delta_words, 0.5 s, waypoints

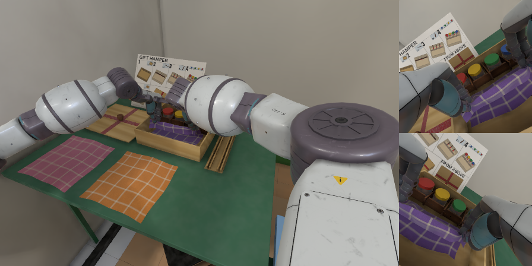R -21 482 683, 3 100 6, 37 -7 93, 0, tips 21 58 150, 30 69 154, 6 65 152. L -193 480 747, 3 100 6, -37 6 -93, 0, tips 20 -49 154, 30 -64 155, 6 -62 155. Base. Camera 1376, 1 60 80, 100 -1 0

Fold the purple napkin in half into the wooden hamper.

R left 1 up 34 near 6t504515494i499483493m500497498 L right 1 up 35 near 5t504469487i499519492m501510494 B500500500
